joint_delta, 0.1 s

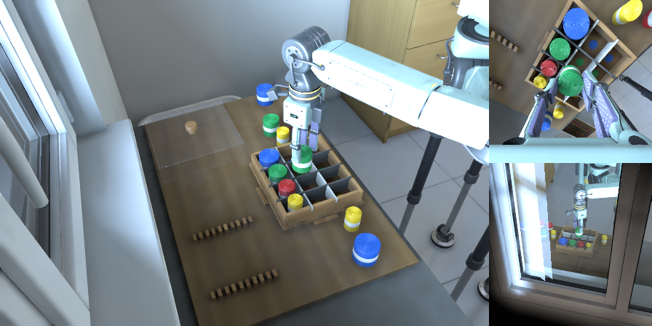R joints -55 107 77 121 70 92 -11, 618 -55 148, 1 1 -100, -83 -55 -1, 43. Torso joints 618. Base. Camera 950 540 781, -22 -68 -70, -93 37 -7

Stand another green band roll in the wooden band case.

R524502509516498482450492 B500500500
